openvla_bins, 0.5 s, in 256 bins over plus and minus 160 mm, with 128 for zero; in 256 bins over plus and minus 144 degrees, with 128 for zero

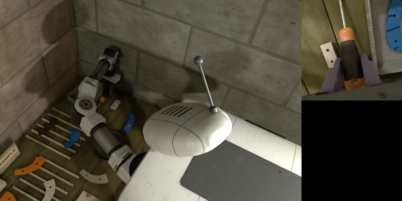R -223 -49 1547, -16 71 68, -86 -44 26, 32. Base. Camera 1237, 9 -65 -76

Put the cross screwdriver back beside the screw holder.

131 146 168 132 130 127 68 128 128 128
